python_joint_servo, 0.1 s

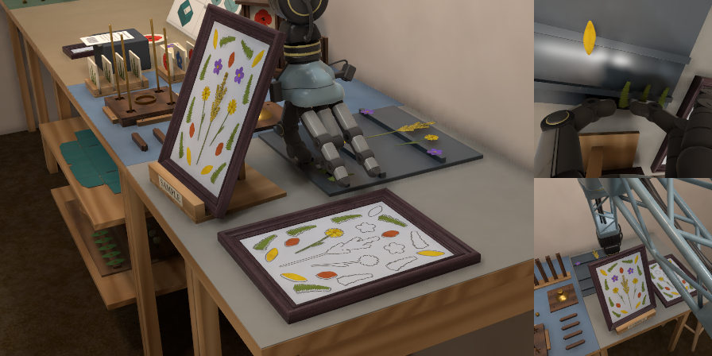R joints -23 53 -20 103 19 27 72, 716 54 19, 2 -12 -99, 20 -97 13, 20, tips 0 -22 158, 30 123 159, 0 21 160, -30 124 157. Torso joints 619. Camera 252 -1013 560, 30 85 -44, 93 -36 -4
arm.servo_j([-0.397, 0.927, -0.345, 1.798, 0.329, 0.470, 1.260])
arm.gripper.move(0.020)
arm.move_thumb(0.000, -0.022, 0.158)
arm.move_index(0.030, 0.123, 0.159)
arm.move_middle(0.000, 0.021, 0.160)
arm.move_ring(-0.030, 0.124, 0.157)
torso.move(0.619)

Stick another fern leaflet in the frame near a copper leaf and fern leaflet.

arm.servo_j([-0.396, 0.927, -0.344, 1.798, 0.328, 0.469, 1.259])
arm.gripper.move(0.016)
arm.move_thumb(0.000, -0.020, 0.158)
arm.move_index(0.030, 0.125, 0.157)
arm.move_middle(0.000, 0.018, 0.160)
